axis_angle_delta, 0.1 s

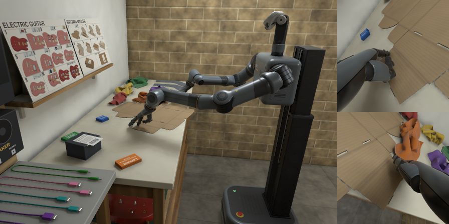R 556 -327 855, -18 4 -98, 96 -22 -18, 27, tips 58 103 74, 33 140 101, 6 153 102, -22 144 97. L 747 152 854, -13 8 -99, -86 48 16, 43, tips 35 -82 88, 32 -129 111, 6 -153 101, -22 -144 97. Base. Camera 500 1431 1465, 9 -93 -37, -99 -10 2

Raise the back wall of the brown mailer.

right position: 0.0 0.0 -1.2; rotation: 0.56 -0.80 -0.20 0.1; gripper: 2.7; thumb: 0.0 0.0 0.0; index: 0.1 0.3 -0.4; middle: 0.0 0.0 0.0; ring: 0.0 0.0 0.0
left position: 0.0 0.0 -1.5; rotation: 0.34 0.90 0.28 0.2; gripper: 4.4; thumb: 0.0 0.0 0.1; index: 0.1 -0.5 -0.5; middle: 0.0 0.0 0.0; ring: 0.0 0.0 0.0
base: 0.0 0.0 0.0
